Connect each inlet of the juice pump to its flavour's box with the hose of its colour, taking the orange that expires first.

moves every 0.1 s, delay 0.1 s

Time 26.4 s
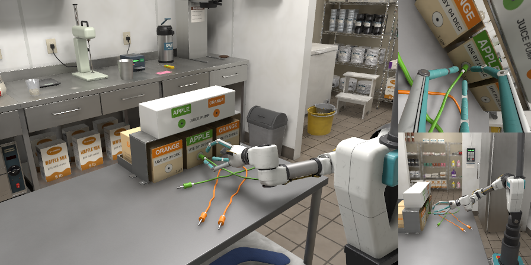C522 R506651566437535570553453571037t500475700i521512699m478512700e637641539

R506481481495488491500
R503489482493484489500
R500494482493481487500
R500496482492480487500
R499497482492480487500e513464515
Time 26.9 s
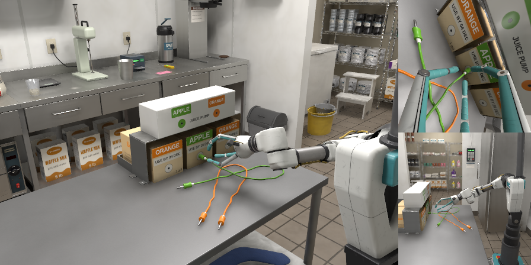C522 R508646558431548554532453582036t500475700i521512699m479513700e641632544

R499497483492480487500
R498497483492480487500
R497498484493480488500
R495498485493480489500
R494499486494479491500
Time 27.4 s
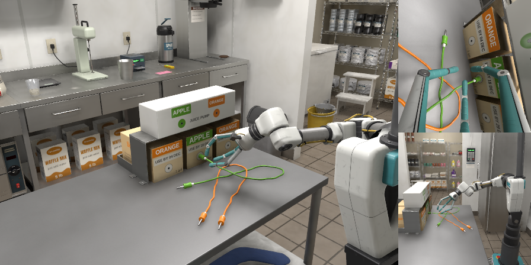C522 R507647550430565529500459591036t500475700i521512699m479513700e645618550

R493498487495478493500
R492499488496477496500
R490499489497477498500e500480505
R488500490498477499500
R487499492499476501500
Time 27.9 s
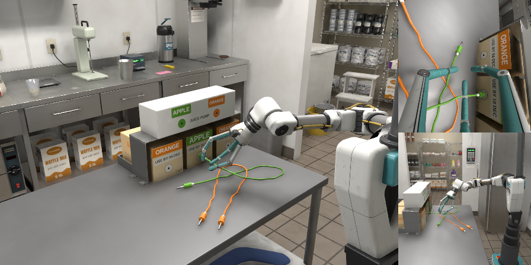C522 R504648544430571503468465588036t500475700i521512699m479513700e645609552

R486500492500476502500
R486500493500476504500
R485501493500476504500
R484503494499477504500
R484508493500481503500
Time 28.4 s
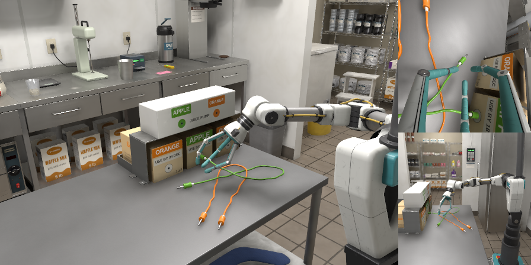C522 R499648540431569479442464573036t500475700i521512699m479513700e641605553

R485515492500488502500
R487518492
R490516494
R493512495500499500500
hold
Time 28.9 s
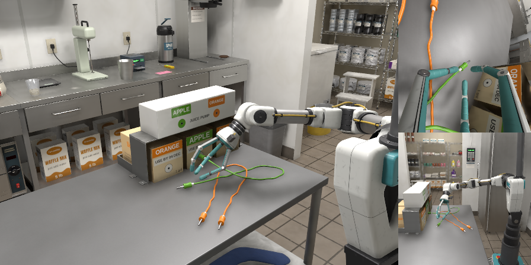C522 R493654537433567469434463565036t500475700i521512699m479513700e634608552

hold
hold
hold
R492505492500501500500e495500499
R485510486
R481515484
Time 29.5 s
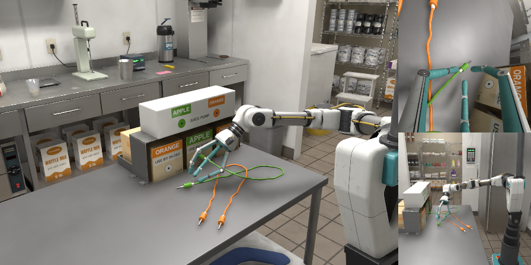C522 R492656535433567469434463565036t500475700i521512699m479513700e633609552

R481517487
R487516492
R492514495t500504500i498499500m502498500
R496509497t500509500i493496500m507496500
Rt500512500i490494500m510494500
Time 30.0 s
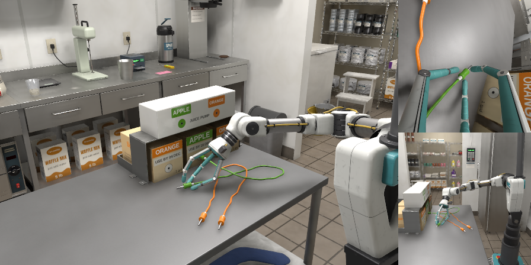C522 R486662532432567469434463565032t500479699i520511699m481512699e627612550

Rt500504500i490495500m509494500
R499504499t500498500i495498500m498499500
Rt500504499i495497498m504495498
Rt500511496i487493494m513490494
R500501499t500517494i478488490m521485491
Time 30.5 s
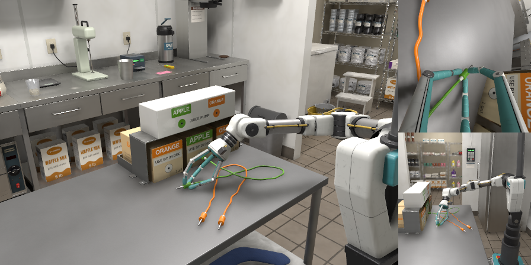C522 R486662531432567469434463565018t500487699i514508700m487510699e627613550

R500497499t500517494i476487490m522485490
R501492499m521484490
R501488499i479488491m521484490
R501484499i481490492m522483490
R500483498t500511497i490495496m515488494
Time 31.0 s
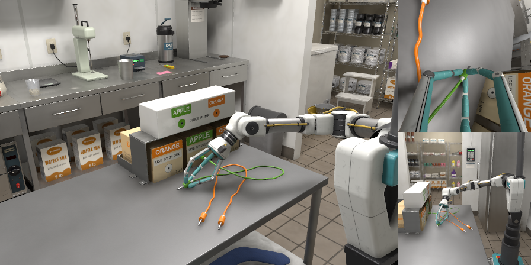C522 R486660532432567469434463565013t500488698i510505698m487510699e627612550

R500487498
Rm516487493
Rt500512496
hold
hold
R503488495501501500500t500513495i488494496m518486492
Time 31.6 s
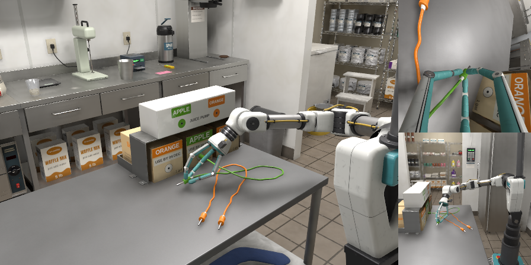C522 R486657531433567469434463565014t500488699i510505698m487509700e627610551

R506478493501503501500t500515495i487494495m519485491
R508471494501509502500m519484491e516488504
R508472497501515503500
R508474500501520504500i487493495
R507475500501522505500
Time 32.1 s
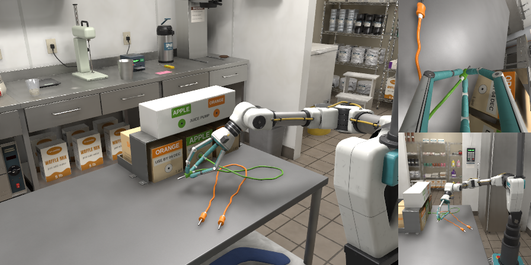C522 R488649531429566476440462570013t500488699i510505698m487509700e631607552

R507475501501523505500
R506475501501523505500
R506475502501523505500
R505475502501523505500t499516494i486493495m521483490
R505475502501524506500t499518493i483491493m524481488e493512497
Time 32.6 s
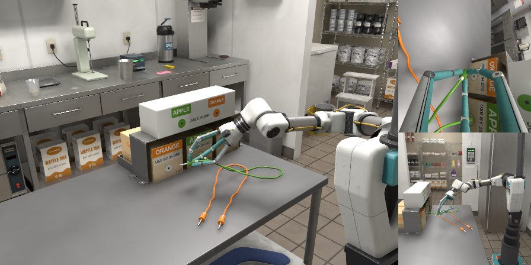C522 R490639534422562500467458584013t500488699i510505698m486509700e635611551

R505475502501524506500t499520492i481490492m527480486
R505476502502524506500t499521491i480489491m528479485
R504475502502524505500t499521492
R504475502502524505500t499520492m527479486
R504475502501524505500
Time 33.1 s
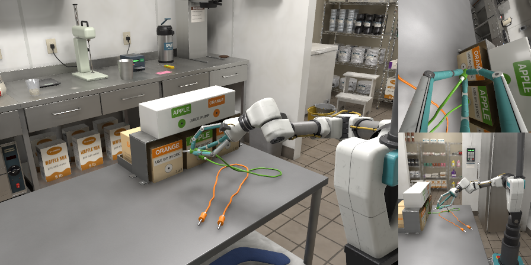C522 R492629537422556528499455589013t500489698i509505698m486509699e629615550

R504475503501524505500e469499495
R504475503501524505500e466496494
R503475503502523505500e464493493
R502476503502523505500e463493492
R500479505502521504500e466493491
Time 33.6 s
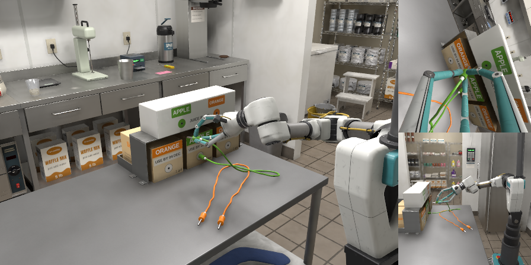C522 R495619541431550553531455584013t500489698i509505698m486509700e616615547

R496482508501517503500t499520492i482489492e471493492
R491487513501512502500t499520492m528479485e481493495
R487493516t499520492e489494498
R487497515t499520492
R490499512t499517494i487492495m524482488
